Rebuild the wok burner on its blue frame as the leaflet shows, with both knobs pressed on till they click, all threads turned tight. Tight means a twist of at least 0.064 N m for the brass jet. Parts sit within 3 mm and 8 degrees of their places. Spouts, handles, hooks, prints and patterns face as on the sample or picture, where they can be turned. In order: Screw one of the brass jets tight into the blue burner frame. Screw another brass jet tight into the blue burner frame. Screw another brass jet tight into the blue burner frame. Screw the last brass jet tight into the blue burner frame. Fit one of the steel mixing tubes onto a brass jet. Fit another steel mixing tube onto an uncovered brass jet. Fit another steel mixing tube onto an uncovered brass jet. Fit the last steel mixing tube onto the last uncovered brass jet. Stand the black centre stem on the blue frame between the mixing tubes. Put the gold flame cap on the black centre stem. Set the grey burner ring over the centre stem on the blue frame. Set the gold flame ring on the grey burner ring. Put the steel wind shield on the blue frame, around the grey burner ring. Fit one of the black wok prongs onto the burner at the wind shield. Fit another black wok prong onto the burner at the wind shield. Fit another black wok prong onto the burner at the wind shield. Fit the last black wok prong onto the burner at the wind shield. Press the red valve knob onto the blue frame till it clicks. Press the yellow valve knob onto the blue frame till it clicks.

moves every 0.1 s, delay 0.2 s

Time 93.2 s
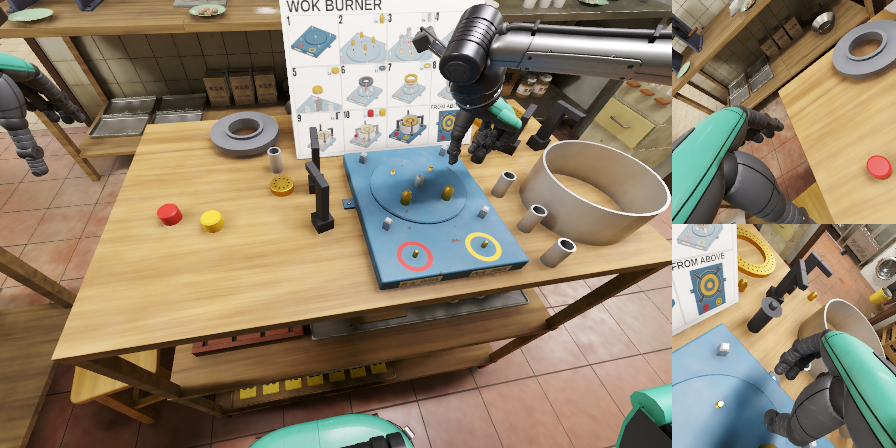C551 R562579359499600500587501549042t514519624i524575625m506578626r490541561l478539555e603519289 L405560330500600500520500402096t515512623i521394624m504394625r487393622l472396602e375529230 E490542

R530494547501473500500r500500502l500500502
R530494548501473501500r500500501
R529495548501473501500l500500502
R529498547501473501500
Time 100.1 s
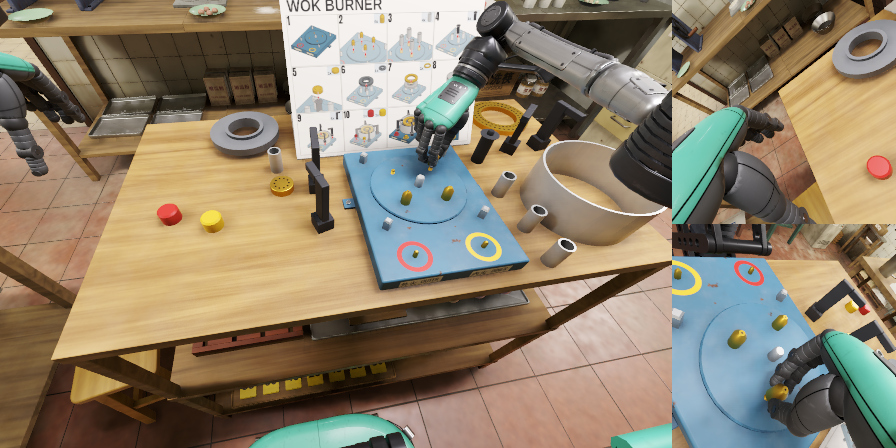C551 R550586363501600500424500435009t515532624i523557626m506556625r490543556l478542551e582535302 L405560330500600500520500402096t515512623i521394624m504394625r487393622l472396602e375529230 E490542

R500504500
R500504500
R500503500
hold
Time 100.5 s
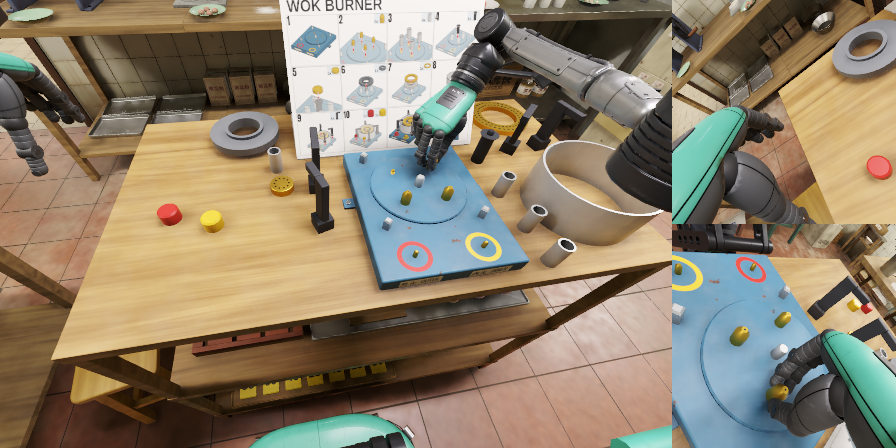C551 R550589363501600500424500435009t515532624i523557626m506556625r490543556l478542551e582536302 L405560330500600500520500402096t515512623i521394624m504394625r487393622l472396602e375529230 E490542

R500501500
Rm499491496
hold
R500501500501503500500t502523491i498487494m499490495
R501500500501507501500t502524491
R501499500501516501500
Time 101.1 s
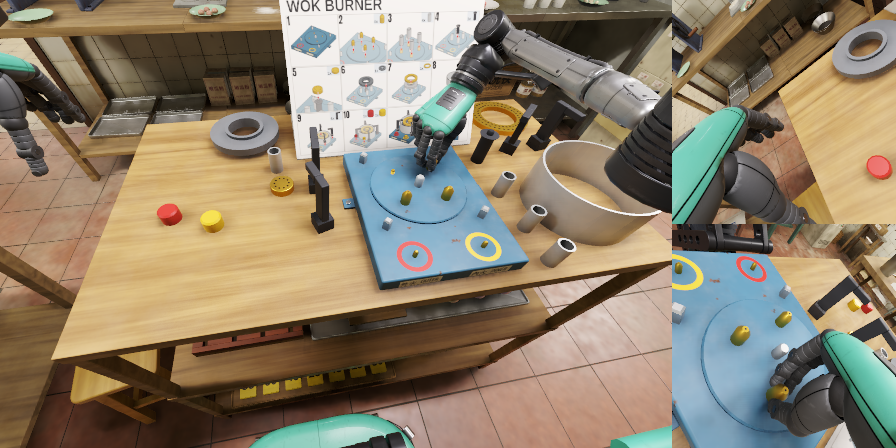C551 R550589363500600500424500435009t515532624i523557626m506556625r490543556l478542551e582537302 L405560330500600500520500402096t515512623i521394624m504394625r487393622l472396602e375529230 E490542

R502499500500525500500e531497484
R502499500500537499500
R501499499500549499500
R501498499500557500500
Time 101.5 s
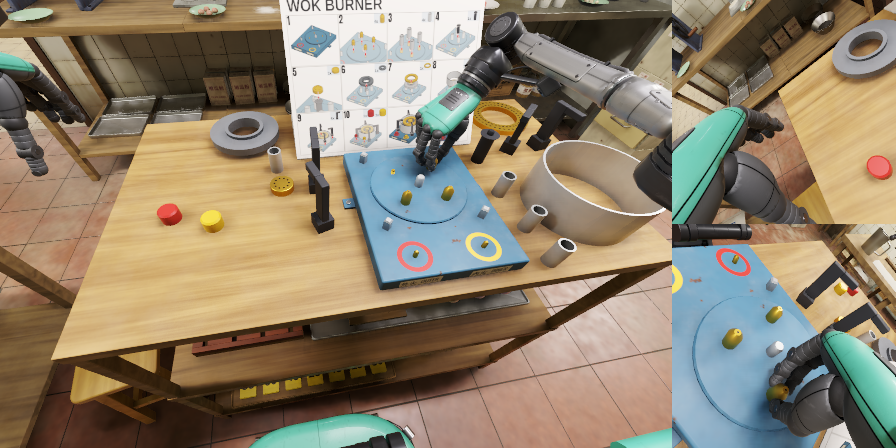C551 R550589363500600501412500452008t513533624i525556625m505556625r490543556l478542551e590537298 L405560330500600500520500402096t515512623i521394624m504394625r487393622l472396602e375529230 E490542

R501498499501560500500e543491461
R501499499501557500500t506523492m500489495
R501498498501552500500
R500499498500548500500
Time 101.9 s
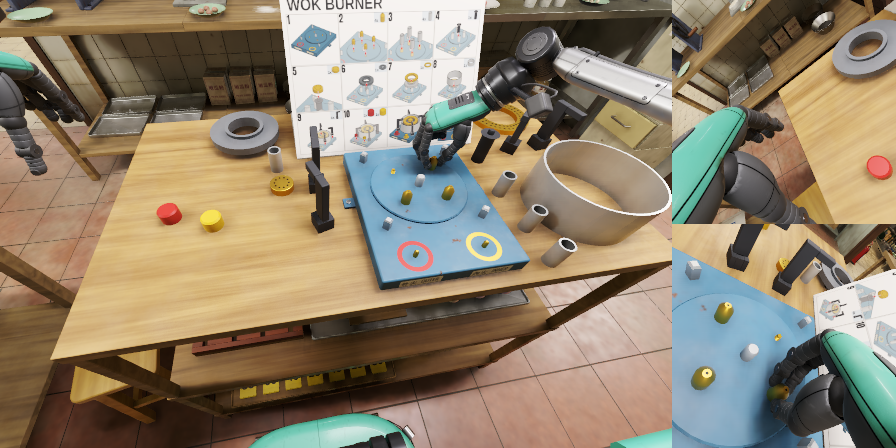C551 R550589363501600500403501523007t512534623i525556625m505557625r490543556l478542551e608535285 L405560330500600500520500402096t515512623i521394624m504394625r487393622l472396602e375529230 E490542

R500499498500546500500
R500499498500545499500
R499499498500546499500t507522492i496486495m500487494
R499499498500550499500
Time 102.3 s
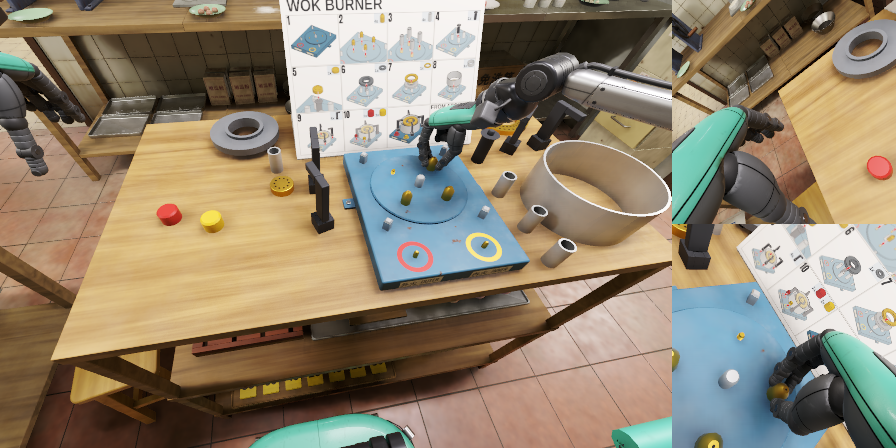C551 R550589363500600500440500580007t512534624i525557625m506557626r490543556l478542551e615532277 L405560330500600500520500402096t515512623i521394624m504394625r487393622l472396602e375529230 E490542

R499499498500554499500
R498500499500558499500t506521491i496484493
R498499499499560499500
R498499499499560499500e459501538
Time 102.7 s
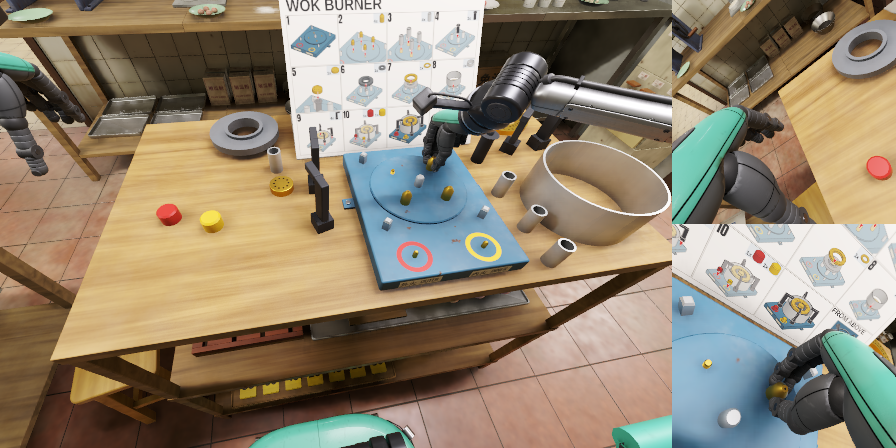C551 R550589363500600500494500600008t514534624i525558626m507558626r490543556l478542551e612532280 L405560330500600500520500402096t515512623i521394624m504394625r487393622l472396602e375529230 E490542

R498499500499560498500
R498499500499560498500e453501533
R498499500499560499500e452498529
R498500500499560499500e453488524
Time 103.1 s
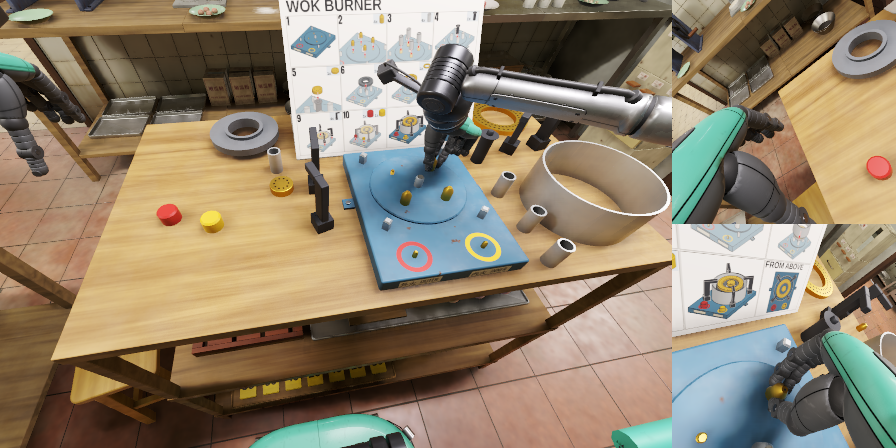C551 R550589363500600500576501565008t515533624i524557625m507556625r490543556l478542551e598533294 L405560330500600500520500402096t515512623i521394624m504394625r487393622l472396602e375529230 E490542

R498500500499560498500e451482520
R498500500499560498500e451482516
R499499501500555499500e456486512
R499499501500534499500
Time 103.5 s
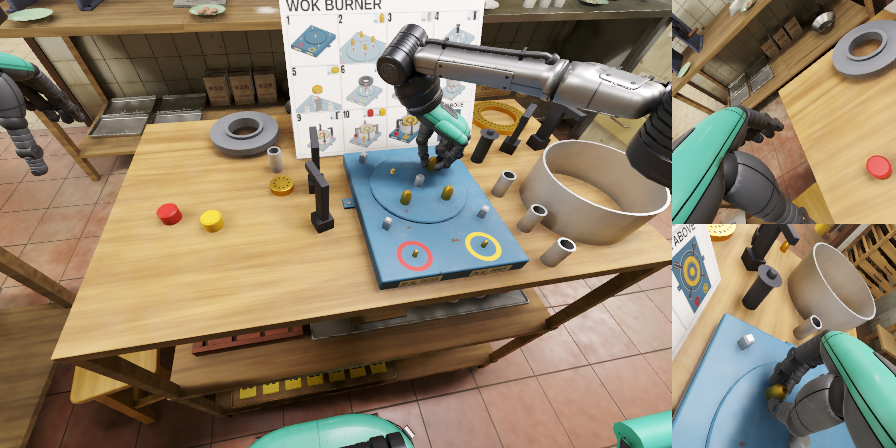C551 R550589363499600499599500487008t515533624i524557625m507556625r490543556l478542551e580530303 L405560330500600500520500402096t515512623i521394624m504394625r487393622l472396602e375529230 E490542

R499499501500514500500
R500499501
hold
Rt505522492i497486494m498489494
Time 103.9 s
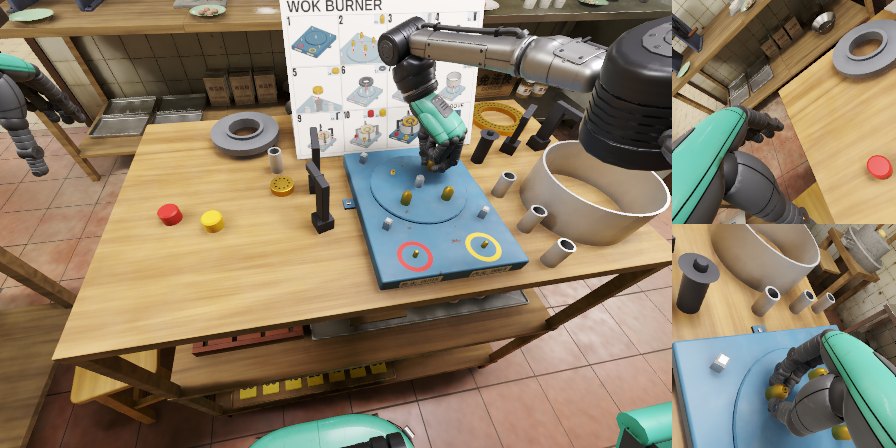C551 R550589363500600499580500440008t515533624i524557625m507556625r490543556l478542551e568527306 L405560330500600500520500402096t515512623i521394624m504394625r487393622l472396602e375529230 E490542

R499499502500499500500t502511497i498493498m499495498
R499499502500498500500t500499500i499500500m501500500
R500498502501495500500i499501500m501501500e500493500
R500498502501492500500t500498500i500501500m501501500
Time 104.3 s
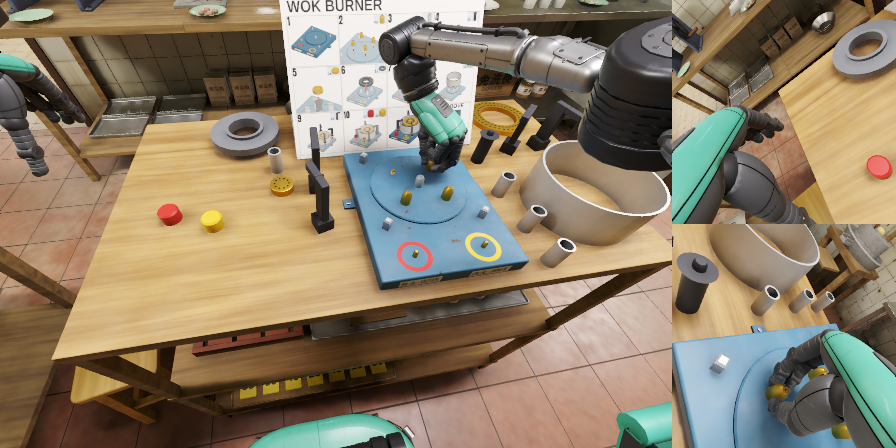C551 R550589363499600499580500440008t515533624i525557625m506556625r490543556l478542551e568527306 L405560330500600500520500402096t515512623i521394624m504394625r487393622l472396602e375529230 E490542

R500499502500484500500t500498500i500501500m500501500e505487498
R500499501500473500500t500497500i500502499m500502499
R500499501500460500500t500495500i500507499m500508498r500499502l500499501
R500499501500450501500t500497500i499508499m500509498r500498506l501498505
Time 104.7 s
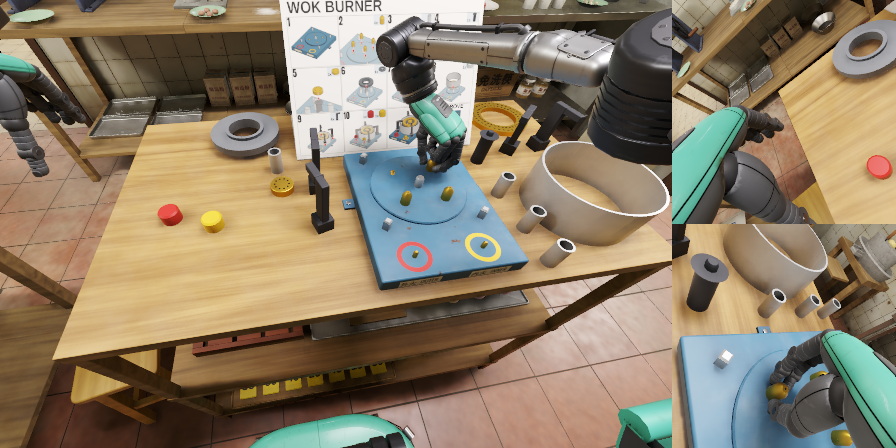C551 R550589364499600500587500450014t515531624i525560626m507560626r490543556l478542551e569524306 L405560330500600500520500402096t515512623i521394624m504394625r487393622l472396602e375529230 E490542

R500499499500444501500i499505500m499507499r500498504l500498504
R500499498500443501500m499501501r500497504l501498504
R500499498500442500500i500499501m500498501r500498504l501499504
R500500499500442501500i500499500l501500504e545496473
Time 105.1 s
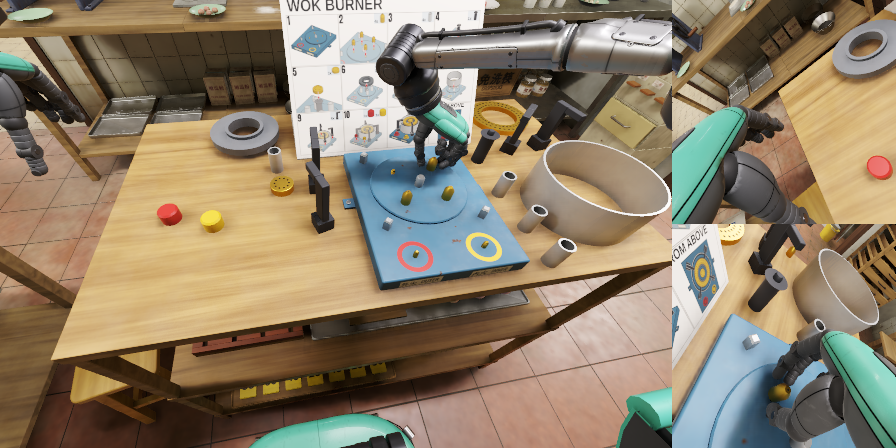C551 R550589364500600499599500512026t514527624i524568625m507569624r490541560l478540555e581518301 L405560330500600500520500402096t515512623i521394624m504394625r487393622l472396602e376529230 E490542

R500500499500442501500t501500501i500499500
R501500499500443501500r500501502e543503468
R501500499500443501500
R501500499500443502500
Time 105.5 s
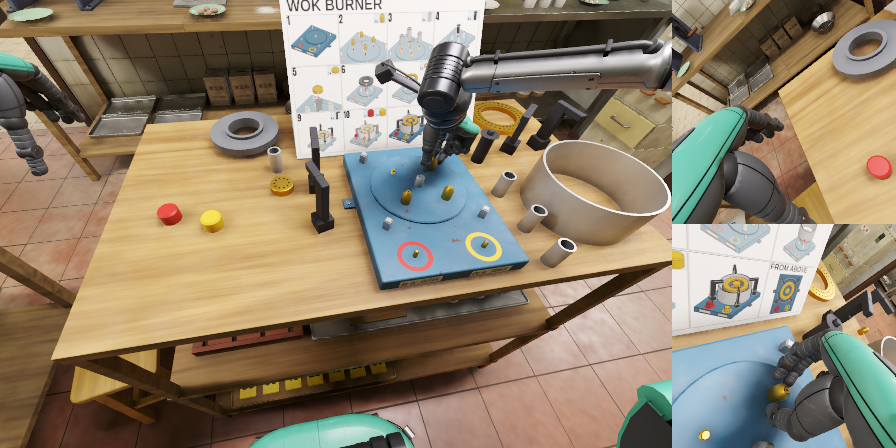C551 R550588363501600499559501581025t515527624i524567625m507567625r490539564l479539559e599516292 L405560330500600500520500402096t515512623i521394624m504394625r487393622l472396602e375529230 E490542

R501500499500446502500
R501499500501452502500
R501499501501457502500
R501500501500460501500
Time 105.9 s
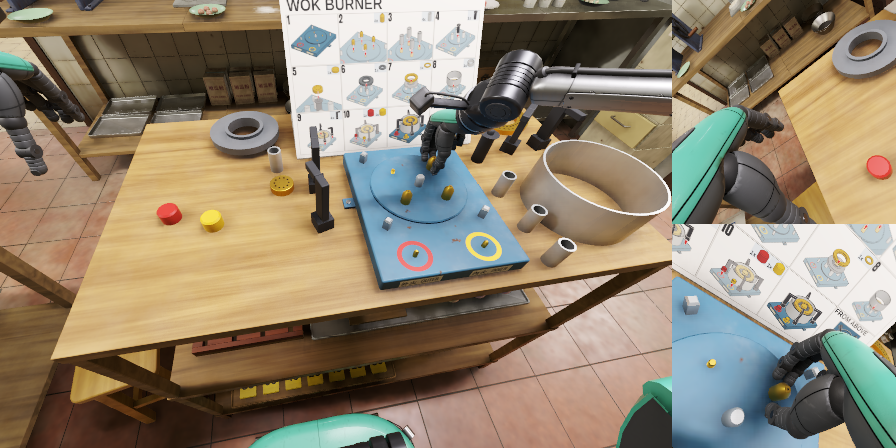C551 R550589363501600499493501600025t515527625i524567625m507567625r490540566l479539559e612520280 L405560330500600500520500402096t515512623i521394624m504394625r487393622l472396602e375529230 E490542

R502500501500461501500
R501499501500460501500e496517507
R501500501500454501500e489522516
R501501500500448501500
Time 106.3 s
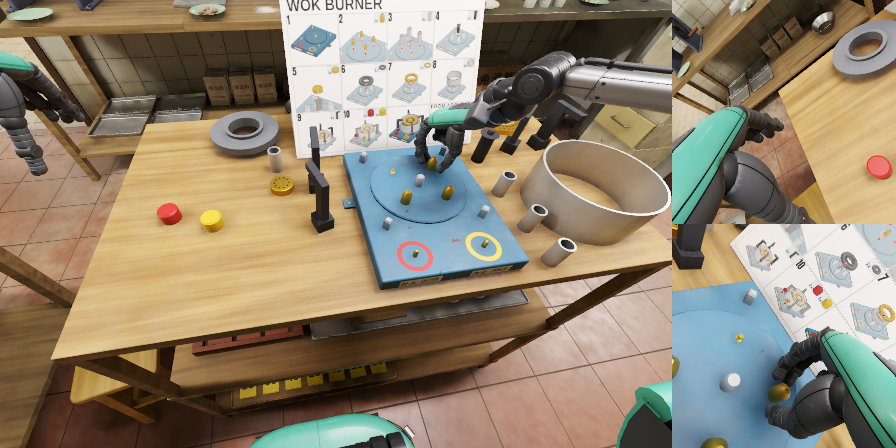C551 R550589363501600500438501578025t515527625i524567625m507567625r490540566l479539559e614524278 L405560330500600500520500402096t515512623i521394624m504394625r487393622l472396602e375529230 E490542

R500500501500444501500
R499500501500443501500
R499500501500442501500
R500500500500441501500e441504539
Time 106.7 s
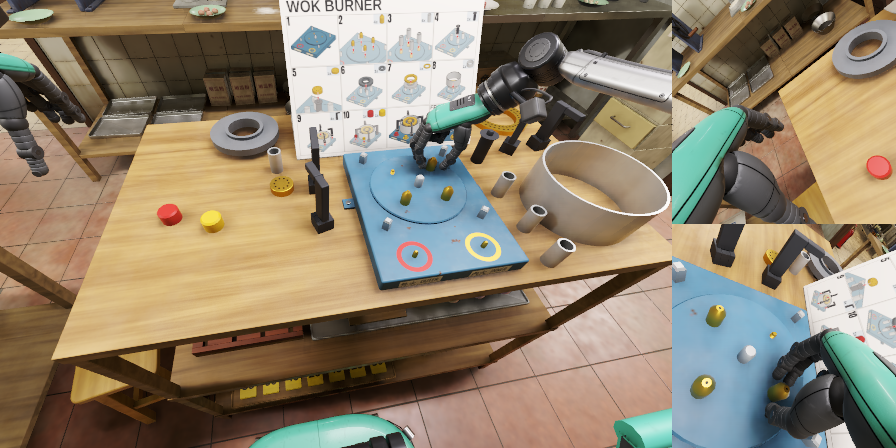C551 R550589363501600501401501514025t515527625i524567625m507567625r490540566l479539559e606531287 L405560330500600500520500402096t515512623i521394624m504394625r487393622l472396602e375529230 E490542

R500500500500441500500
R500499501500443499500
R500499500500460499500
R500498500500481499500
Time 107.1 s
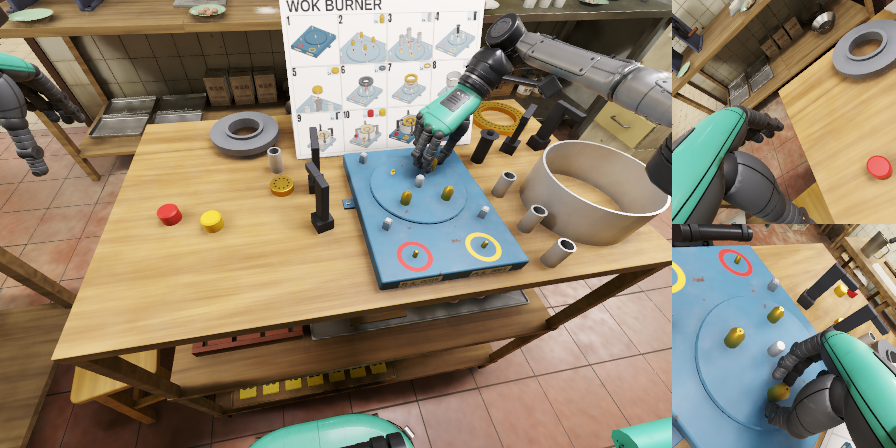C551 R550589363498600501416499446025t515527625i524567625m507567625r490540566l479539559e584534301 L405560330500600500520500402096t515512623i521394624m504394625r487393622l472396602e375529230 E490542

hold
hold
hold
hold
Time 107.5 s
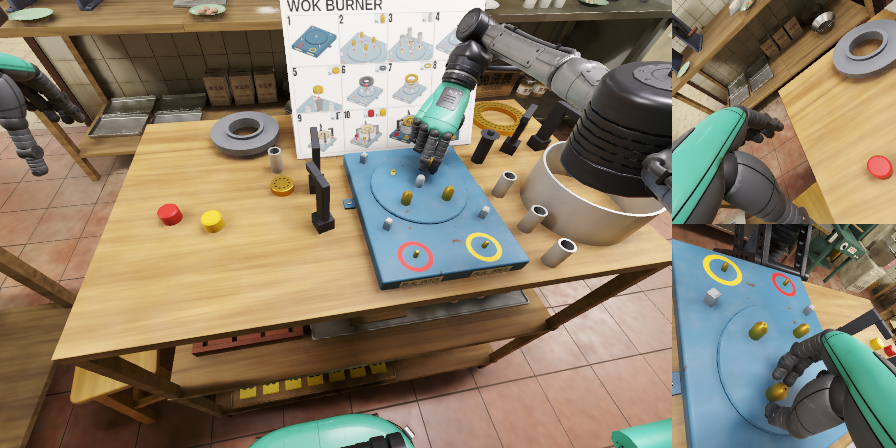C551 R550589363498600500448499414025t515527625i524567625m507567625r490540566l479539559e570535306 L405560330500600500520500402096t515512623i521394624m504394625r487393622l472396602e376529230 E490542

hold
hold
R500499500
hold
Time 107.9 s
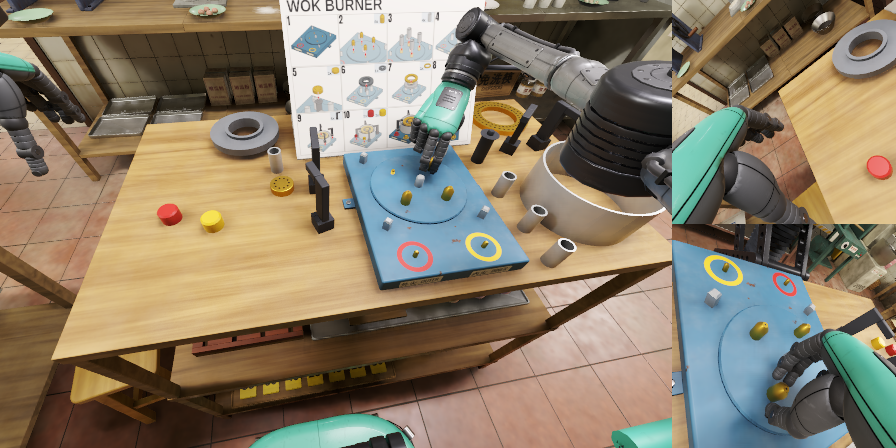C551 R550589363499600500448500414025t515527625i524567625m507567625r490540566l479539559e570534306 L405560330500600500520500402096t515512623i521394624m504394625r487393622l472396602e376529230 E490542

hold
R500499500500501500500t500503500i500498500m499498500
R500499500500503500500t500506500i500495500m499495500
R500500499500506500500t500506500i500495500m500495500
R500500499500510500500t500505500i500495500m500495500e516495496
R500500499500519499500t500504499i500498500m500498500
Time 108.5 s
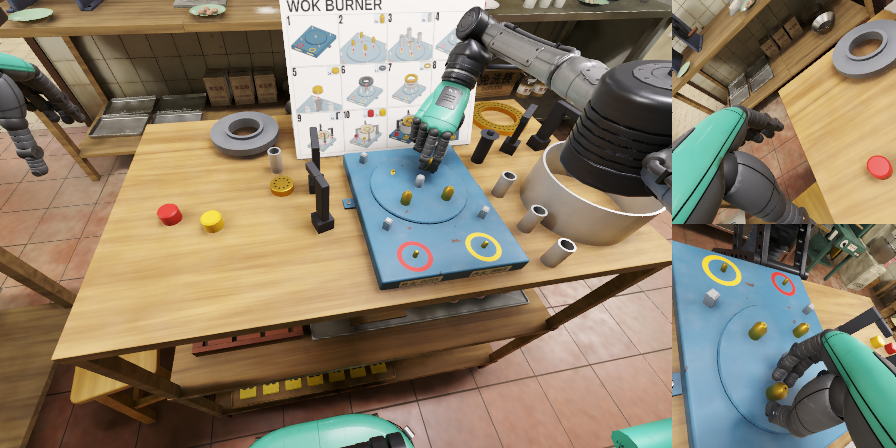C551 R550589364499600500447500415020t515529625i524564625m506565625r490540566l479539559e570534306 L405560330500600500520500402096t515512623i521394624m504394625r487393622l472396602e375529230 E490542

R500499499500530499500t501512496i499496498m500496498r500500498l500500498
R501499499500542500500t502518493i498492497m500494496r500500497
R501499498500550500500r500500497l501500497e560496470
R500498498500542501500t503518493i499492497m499494497r500500497
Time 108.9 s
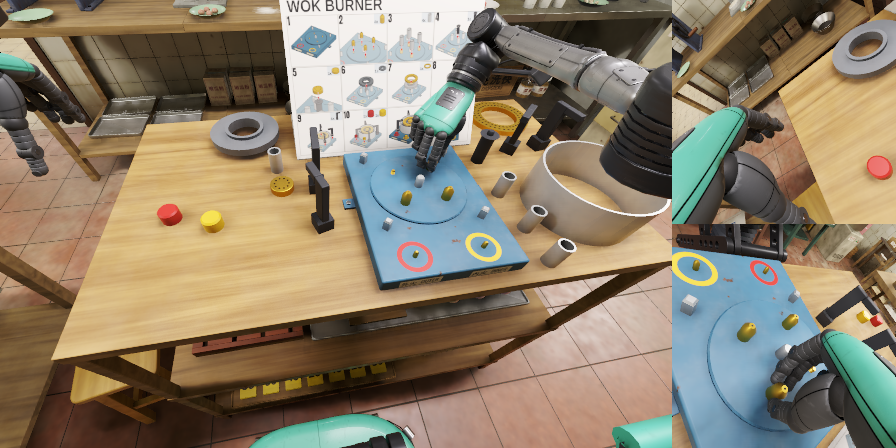C551 R550589363501600501427501432012t514533624i524560625m506560625r490540565l479539559e580533303 L405560330500600500520500402096t515512623i521394624m504394625r487393622l472396602e376529230 E490542

R499498498500530501500t504520492i498489496m499492497r500500497l501501498
R498498499500521501500t505521492m500491496r500500497l500500498
R498498499501519500500t506522491r500500497l500500498
R498498499501519500500l500500498
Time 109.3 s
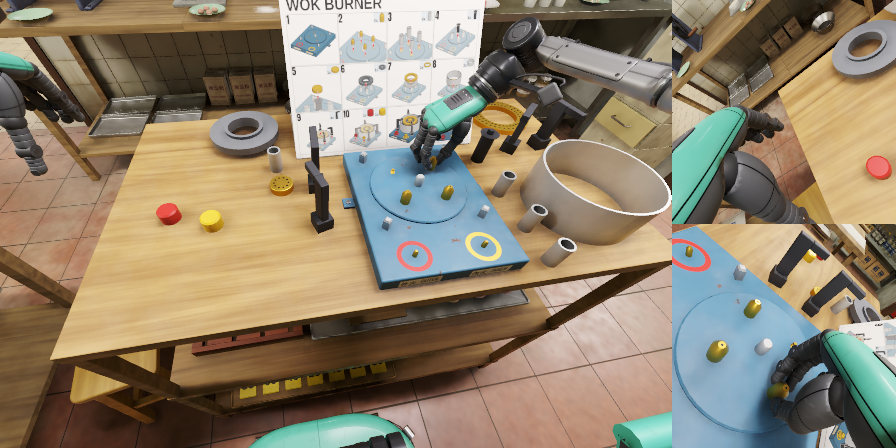C551 R550589363500600500402500481009t513535623i523560625m506559624r490540561l479540556e598531293 L405560330500600500520500402096t515512623i521394624m504394625r487393622l472396602e375529230 E490542

R498498498500522500500t506521492m499493497r500501498l500501498
R499498498500532500500e521492479
R498498498500544499500t506519493i499491497m500494497r500501498l500501498
R498498499500548499500t505518493r499501499
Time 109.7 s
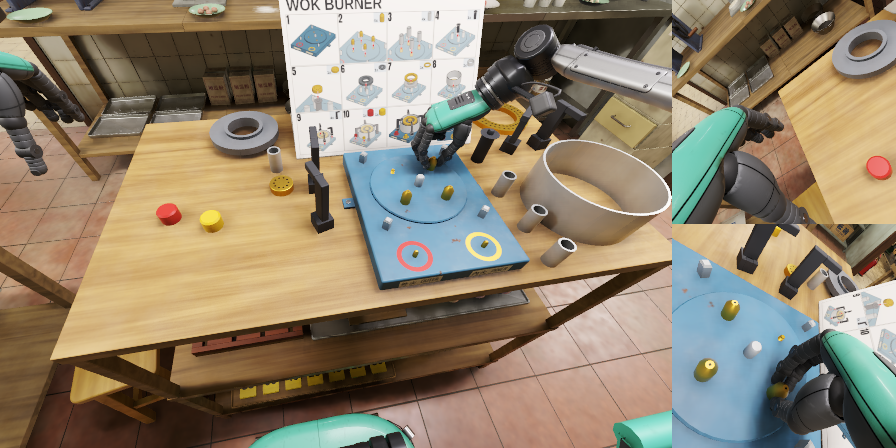C551 R550589363500600500400500509009t513535624i523560625m506559624r490540558l479540553e605531288 L405560330500600500520500402096t515512623i521394624m504394625r487393622l472396602e375529230 E490542

R498498499501545500500t505518494i499492497r499501499l500501499
R498498499501542500500t506517494m500494498r499502499
R497498499500542499500e504491494
R497498499500542499500t506516494
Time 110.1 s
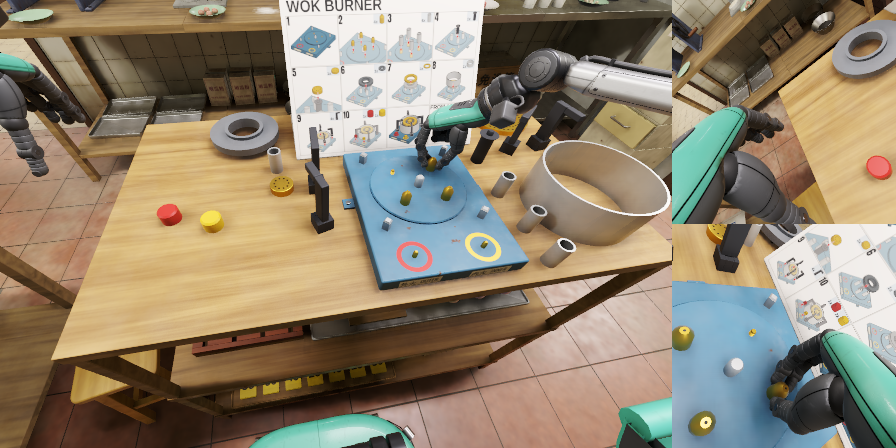C551 R550589363501600500424501565009t513535624i524560625m506559624r490541557l478541551e613528279 L405560330500600500520500402096t515512623i521394624m504394625r487393622l472396602e375529230 E490542

R497498500501543499500
R497498500501547499500
R497498500500551499500
R497498501500555498500
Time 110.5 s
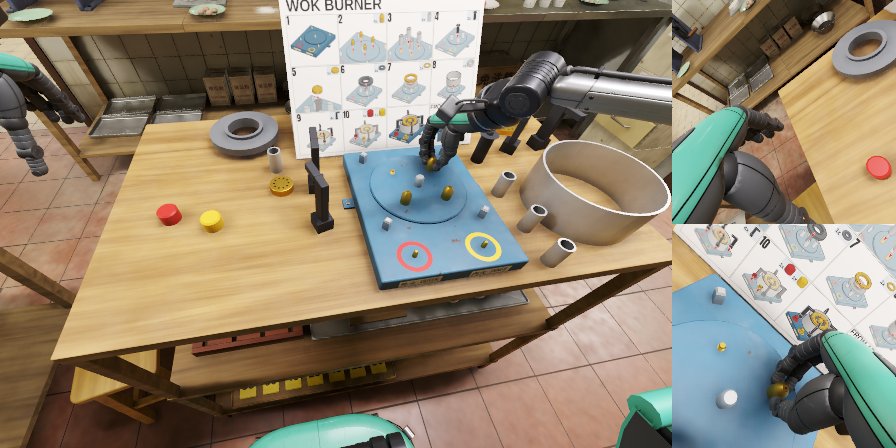C551 R550589363500600499473501596009t514535624i524560625m506560624r490543556l478542551e614525278 L405560330500600500520500402096t515512623i521394624m504394625r487393622l472396602e375529230 E490542

R497498502500557498500e464492535
R498498502500558498500t505517494i498491497m499493497
R498497502500558498500
R499497503500559498500
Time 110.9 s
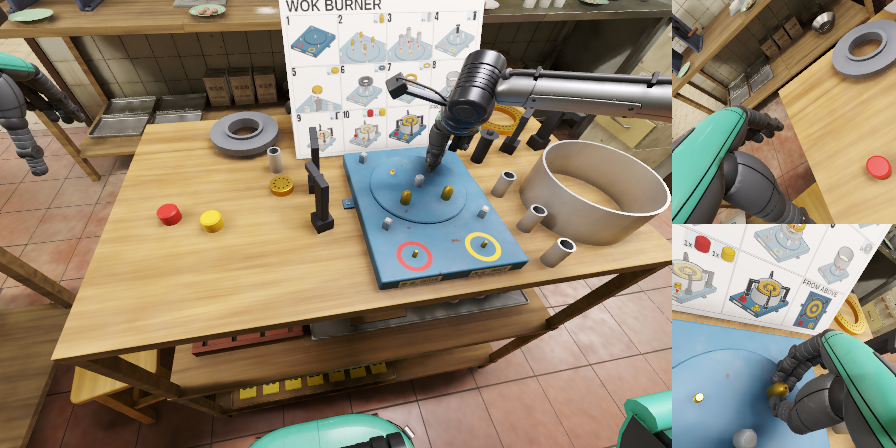C551 R550589363500600499545501589009t514535624i524560625m506559624r490543556l478542551e604524288 L405560330500600500520500402096t515512623i521394624m504394625r487393622l472396602e375529230 E490542

R499497503500559498500e453505527
R499498502500559498500
R500498502500559498500e452498519
R501498502499559498500e451494515
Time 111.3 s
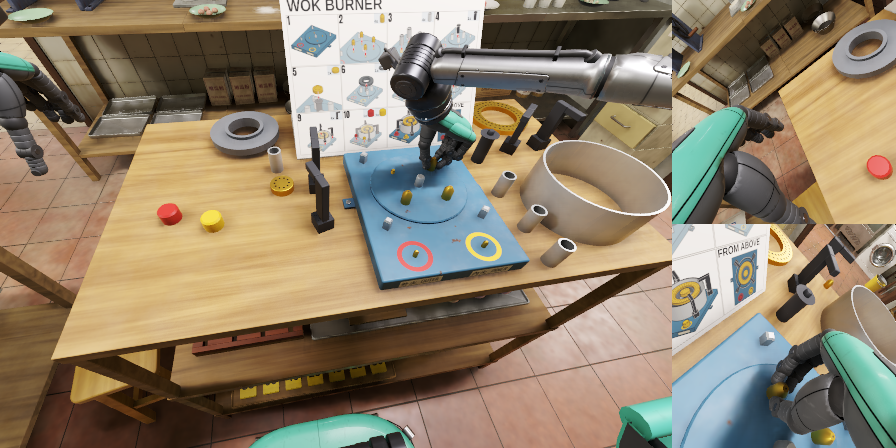C551 R550589363499600499596501529009t514535624i523560625m505559624r490543556l478542551e587525300 L405560330500600500520500402096t515512623i521394624m504394625r487393622l472396602e375529230 E490542

R501497502500555498500e456496511
R500497502500536499500
hold
Rt505516495m500494497
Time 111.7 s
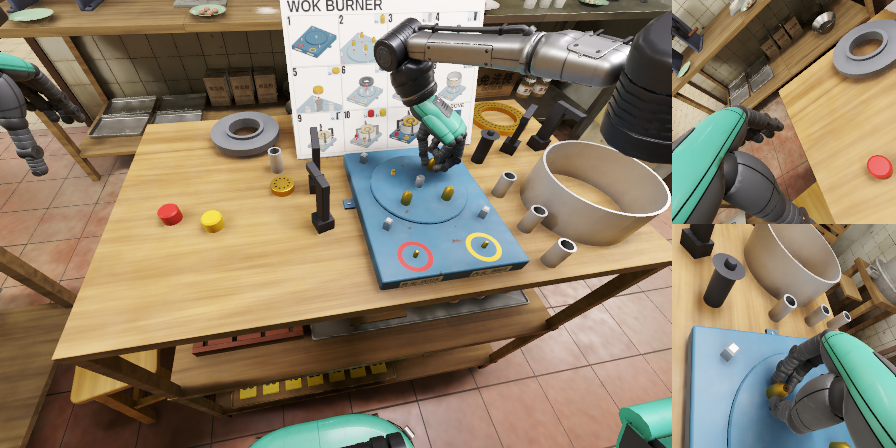C551 R550589363500600499587500451009t514535624i523560625m505559624r490543556l478542551e570524306 L405560330500600500520500402096t515512623i521394624m504394625r487393622l472396602e376529230 E490542

hold
hold
R501498501t503508498i499495499m500497499
R501498501500498500500t500499500i500499500m500499500
R501498501500495500500i500501500m500501500
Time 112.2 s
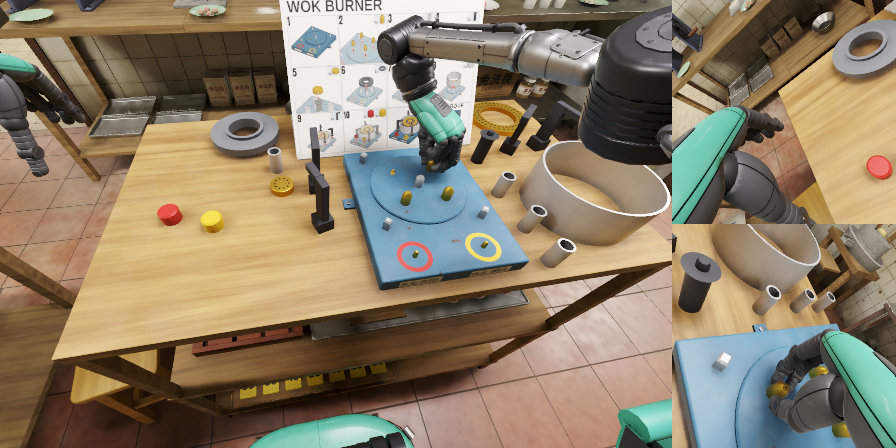C551 R550589364499600499580500441009t515536624i523561625m505559624r490543556l478542551e567525306 L405560330500600500520500402096t515512623i521394624m504394625r487393622l472396602e375529230 E490542

R501499501500490500500t500499500i500501500m500501500
R501499500500479500500t500498499i500502499m500502499
R500499500501468500500t500498500i500503500m500502500e519484494
R500499500501456500500t500496500i500503500m500504500
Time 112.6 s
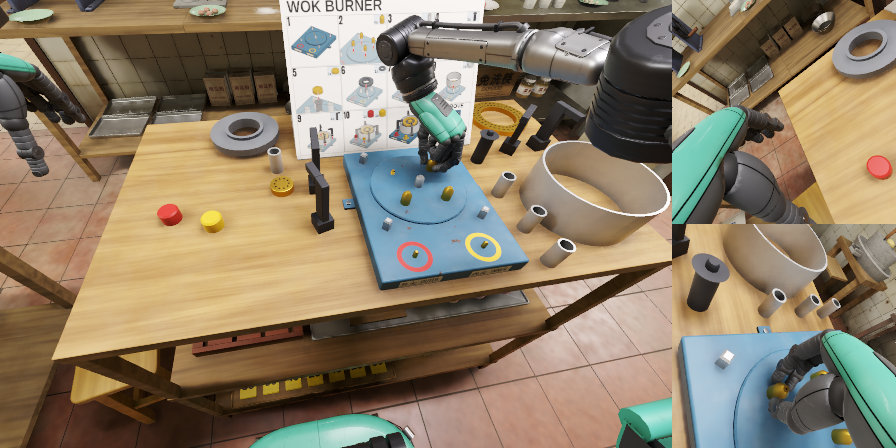C551 R550589364499600499586500449013t514533624i523562625m505561625r490543556l478542551e568525306 L405560330500600500520500402096t515512623i521394624m504394625r487393622l472396602e375529230 E490542

R500499499500447501500
R500499499500442501500r500499501l500499501e539484483
R500500498500441501500t501498500m501501500r500499502l500500503
R499500498500441501500i500501500m501501500r500498506l500499503e543491476
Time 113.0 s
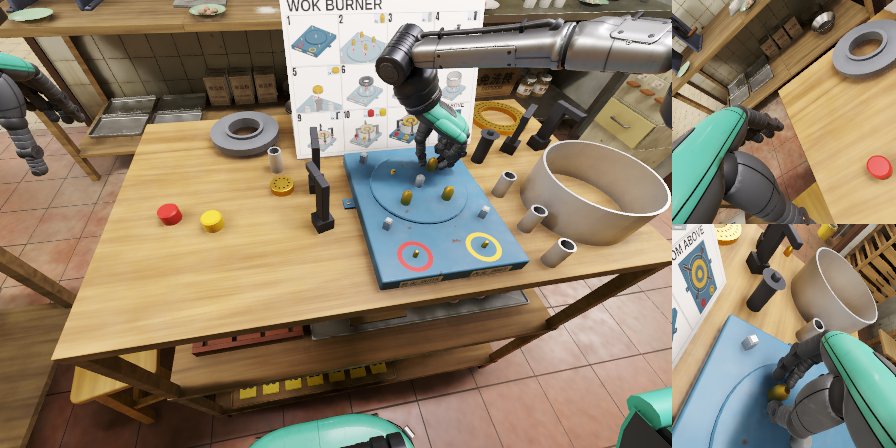C551 R550588364500600499599500511020t514529624i523565625m505565625r490543556l478542551e578518303 L405560330500600500520500402096t515512623i521394624m504394625r487393622l472396602e376529230 E490542

R499501498500442501500r500499504l501498506
R499500499500442501500t500499500e546511468
R500499499500442501500r501499503l500500503
R502499499501443501500l500500502
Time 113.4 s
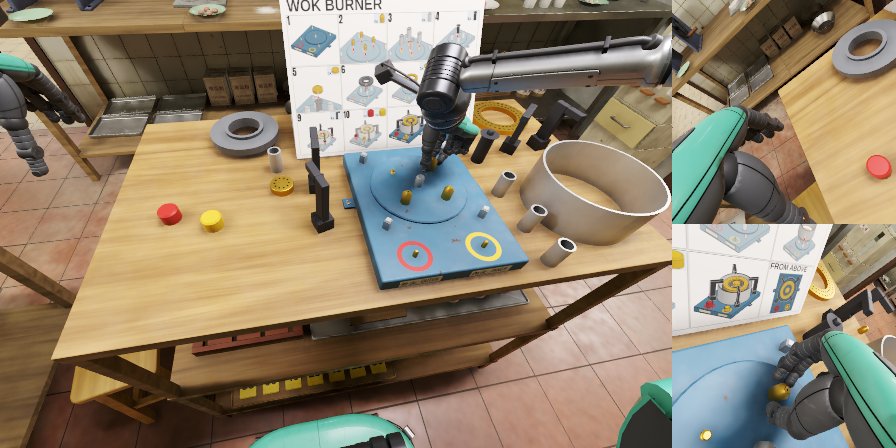C551 R549589363500600499560500580023t515528624i523566625m506566625r490541561l478540556e596514293 L405560330500600500520500402096t515512623i521394624m504394625r487393622l472396602e375529230 E490542

R502500499501444501500r500499503
R501500500500449501500e519507480
R501500501500455502500r500500502l501500501
R501499501500459502500r500501501
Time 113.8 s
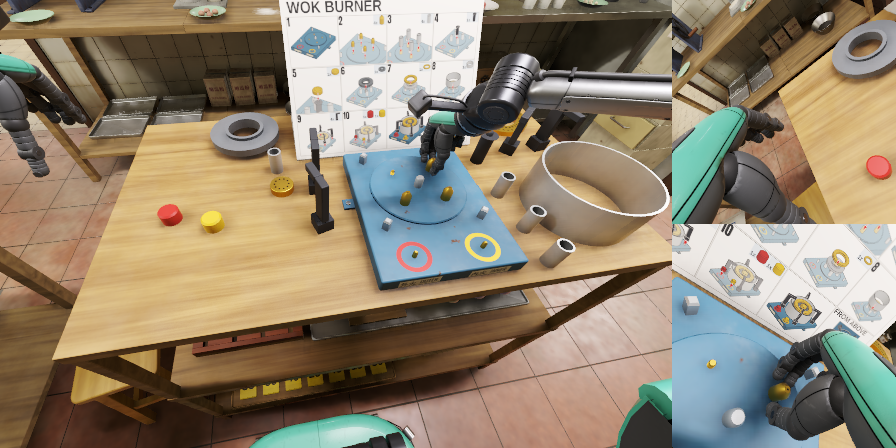C551 R549589363502600500484500599023t515527624i523566625m506566625r490539564l478539559e611521281 L405560330500600500520500402096t515512623i521394624m504394625r487393622l472396602e375529230 E490542

R501499501500461501500r500501501
R501499501500460501500e497515506
R501499501500458501500e494522510
R501500500500454501500e488525516
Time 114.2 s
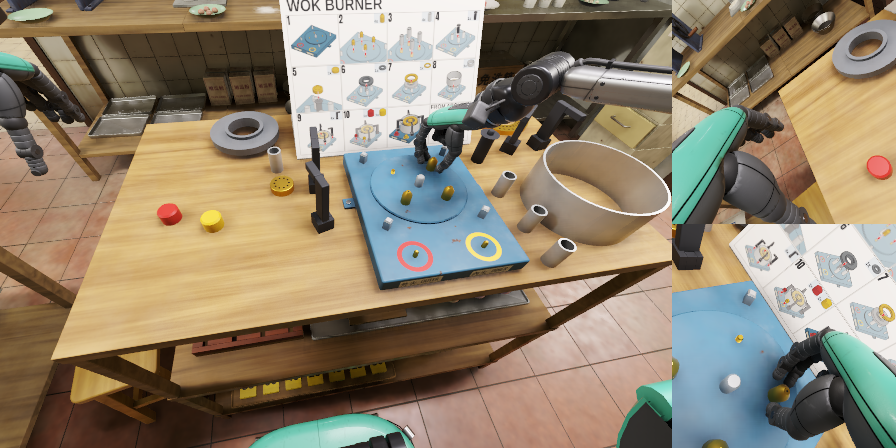C551 R550589363501600500433501574023t515527624i523566625m506566625r490540566l479539560e614523278 L405560330500600500520500402096t515512623i521394624m504394625r487393622l472396602e375529230 E490542

R501501500500449501500
R500501500500444501500
R500500501500442501500
R499500501500441501500
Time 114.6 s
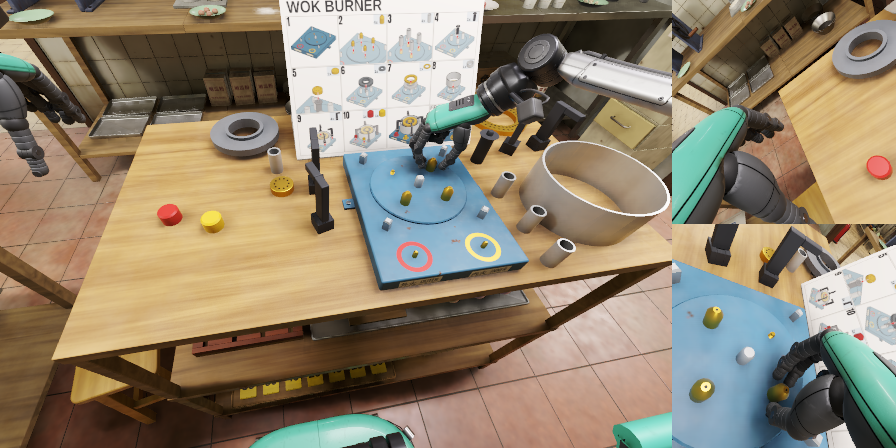C551 R550589363501600500402501518023t515527624i523566625m506566625r490540566l479539560e609531285 L405560330500600500520500402096t515512623i521394624m504394625r487393622l472396602e375529230 E490542

R500499501500443501500
R499499500500461500500
R500499500500483499500
hold
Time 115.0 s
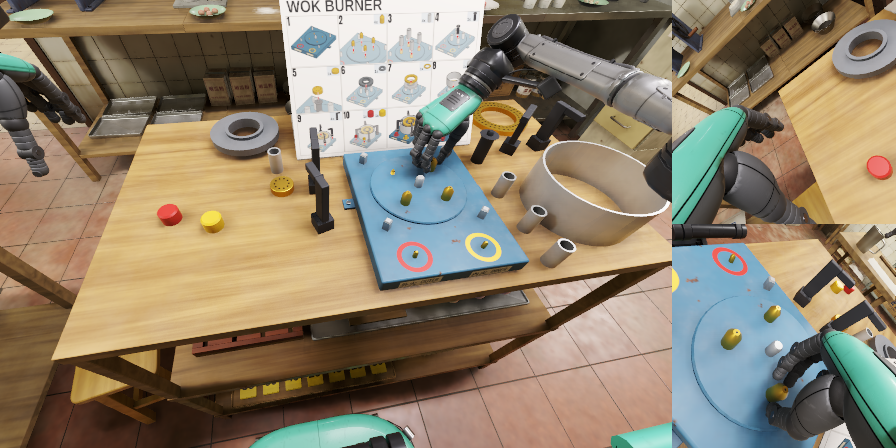C551 R550589363498600500418499443023t515527624i523566625m506566625r490540566l479539560e589535299 L405560330500600500520500402096t515512623i521394624m504394625r487393622l472396602e375529230 E490542

hold
hold
hold
R500499500500501499500t500501500i500499500m500499500
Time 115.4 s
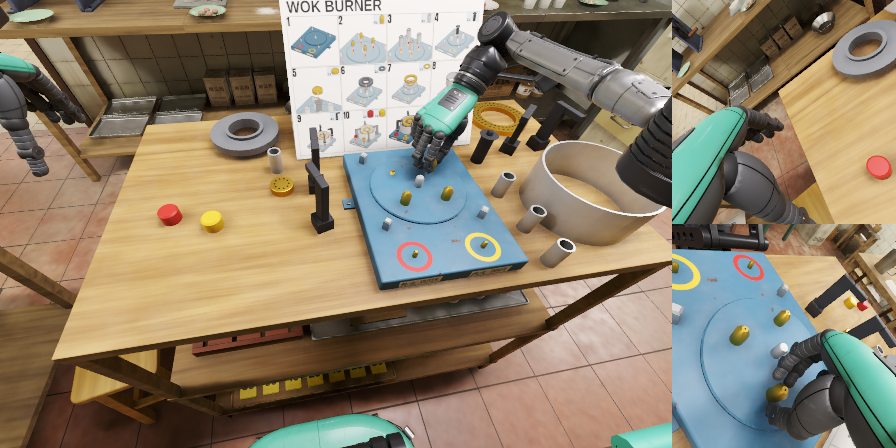C551 R550589363499600500422499437023t515527624i523566625m506566625r490540566l479539560e583535302 L405560330500600500520500402096t515512623i521394624m504394625r487393622l472396602e375529230 E490542

R500499500500502499500t500504500i500496500m500496500
R501500500500505500500i500496500
R501500499500510500500t500504500i500496500m500496500e514497494
R500500499500520500500t500503500i500496500m500496500
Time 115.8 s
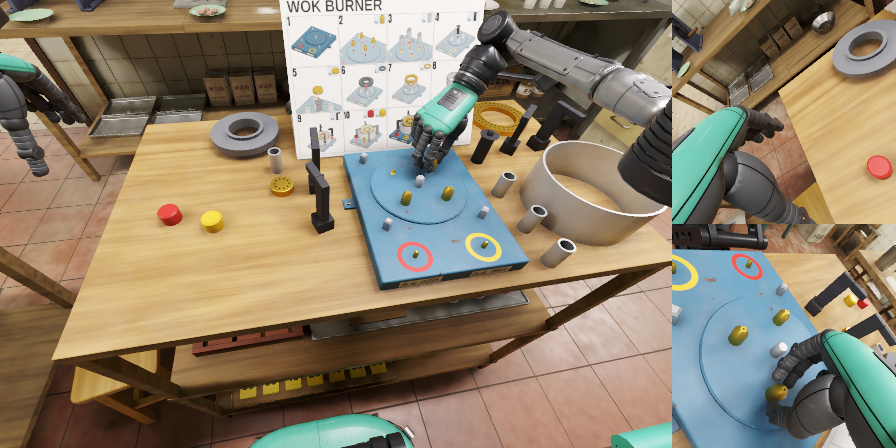C551 R550589363500600500421500439019t515530624i524564625m506564625r490540566l479539560e584535302 L405560330500600500520500402096t515512623i521394624m504394625r487393622l472396602e375529230 E490542

R500499500501530500500t500503500
R500499499501543500500t501505498i500499499m500499499r500500499l500500499
R500499499500553500500t502514496i499495498m500496498r500500497l500500497e548494464
R500499498500557500500t503522492i498490496m500492496
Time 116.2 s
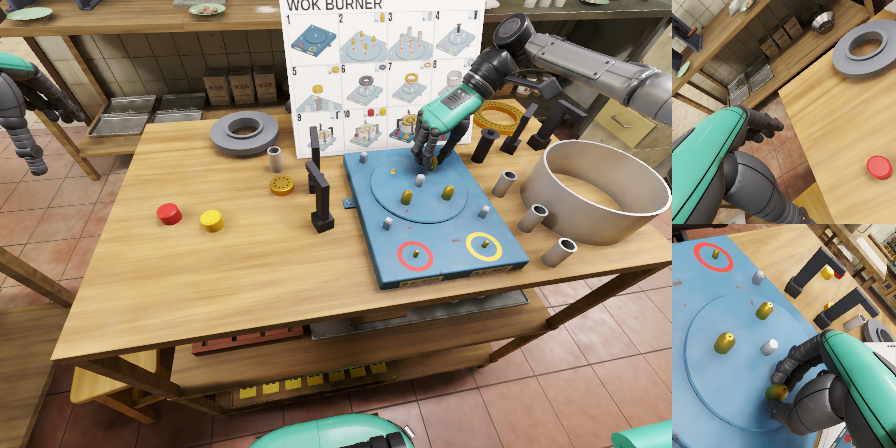C551 R550589363500600501406501467013t514532624i524561625m506560625r490540566l479539560e593534297 L405560330500600500520500402096t515512623i521394624m504394625r487393622l472396602e375529230 E490542

R499499498500557500500t504521492i498489496m500491496r500500497l501500497
R498499498501552500500t504522492i498488496m499490496r500500497
R498499499501547500500i498488496r500500497l501500498e517490479
R498499499500544500500t505521492r500500497l500500498
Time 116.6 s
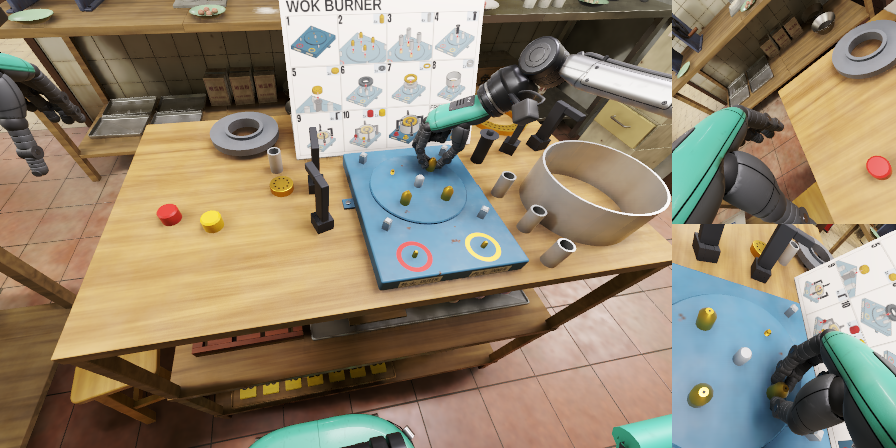C551 R550589363501600500410501543009t513535623i523560625m506559624r490540562l479539556e610532283 L405560330500600500520500402096t515512623i521394624m504394625r487393622l472396602e375529230 E490542

R498499499500544499500t505520492i498490496m500492496r500500497l500500498
R498499499500544499500t505518494i498491497m500493497l500500498
R498499500500547499500t505516494i499492497r500501498l500501498
R498499500500551499500t505515495m500493497l500501498
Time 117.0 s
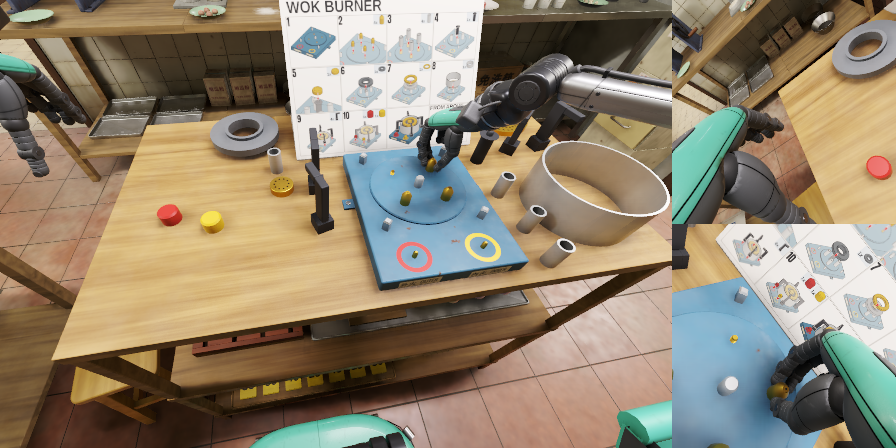C551 R550589363501600500451501587009t513535624i523559625m506558624r491540559l479540554e615529277 L405560330500600500520500402096t515512623i521394624m504394625r487393622l472396602e375529230 E490542

R498499500500555498500t505514496i499493498m500494498
R498499501500558498500t505513496r499501499l500501499
R498499502500559498500
R498499502500560498500t504512496m500495498r499501499l500501499e459499536
